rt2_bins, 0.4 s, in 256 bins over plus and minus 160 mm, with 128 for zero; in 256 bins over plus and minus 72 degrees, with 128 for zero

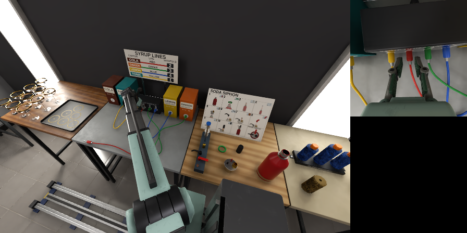R 492 -682 81, -4 -49 -87, -100 7 0, 30. Base. Head -73 45. Camera -21 92 857, 21 -68 -71, -96 -29 0

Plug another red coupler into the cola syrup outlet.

0 159 194 147 126 128 160 175 128 128 128 128 128
